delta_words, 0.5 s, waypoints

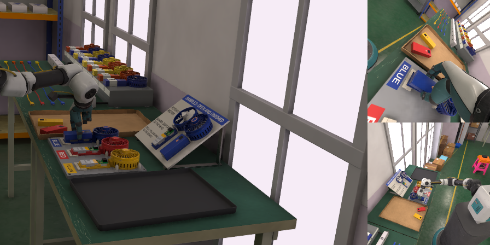R -318 601 1807, 9 99 4, -35 -1 94, 37, tips 16 19 124, 23 71 126, 7 71 124, -10 43 56, -22 42 51. Base. Camera 645, 3 28 96, 100 -9 0

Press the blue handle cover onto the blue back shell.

R left 11 up 28 away 38 tipnear 1 tipleft 1 close 15t504532490i498484496m499485495r500500500l500500500 B500500500
